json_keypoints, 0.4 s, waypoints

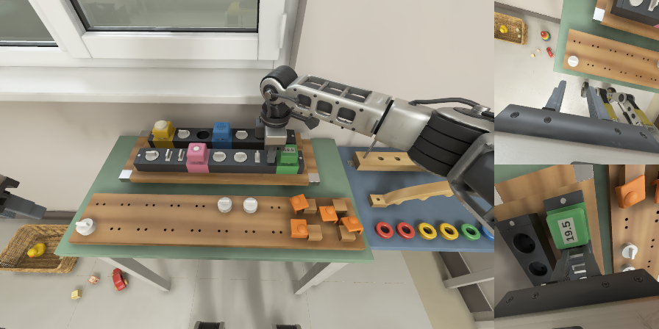R 507 -53 97, 0 0 -100, -100 -1 0, 25. L 269 393 206, 17 0 -99, 0 -100 0, 40. Base. Head 2 52. Camera 115 2 541, 62 2 -78, 3 -100 0
{"right": {"points": [507.3, -52.3, 216.8, 529.6, -52.4, 96.8, 484.9, -52.8, 96.8]}, "left": {"points": [248.4, 392.7, 323.9, 268.8, 362.7, 205.7, 268.8, 422.4, 205.6]}, "base": [0.0, 0.0, 0.000], "head": [0.027, 0.900]}

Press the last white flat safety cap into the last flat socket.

{"right": {"points": [506.4, -52.6, 194.3, 516.5, -52.9, 74.3, 496.5, -53.1, 74.3]}, "left": {"points": [248.7, 392.7, 323.6, 269.1, 362.7, 205.4, 269.2, 422.3, 205.3]}}
